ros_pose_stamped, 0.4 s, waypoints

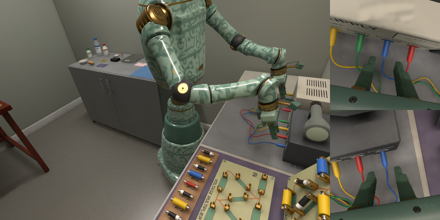R 559 -222 105, 34 1 -94, 1 -100 0, 32. L 556 103 104, 34 2 -94, 1 -100 -2, 32. Base. Camera 536 -893 641, -50 66 -56, 84 53 -11
right_pose: {position: {x: 0.5586, y: -0.2218, z: 0.1045}, orientation: {x: -0.985, y: -0.005, z: -0.175, w: 0.003}}
right_gripper: {position: 0.0322}
left_pose: {position: {x: 0.5556, y: 0.1032, z: 0.1035}, orientation: {x: -0.985, y: -0.003, z: -0.175, w: 0.008}}
left_gripper: {position: 0.0322}
base: {forward: 0.0000, left: 0.0000, turn_left: 0.000}

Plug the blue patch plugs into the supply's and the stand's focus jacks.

right_pose: {position: {x: 0.4884, y: -0.2235, z: 0.1566}, orientation: {x: -0.985, y: -0.004, z: -0.173, w: 0.008}}
right_gripper: {position: 0.1100}
left_pose: {position: {x: 0.4853, y: 0.1024, z: 0.1566}, orientation: {x: -0.984, y: -0.003, z: -0.176, w: 0.005}}
left_gripper: {position: 0.1100}
base: {forward: -0.0001, left: 0.0000, turn_left: 0.000}
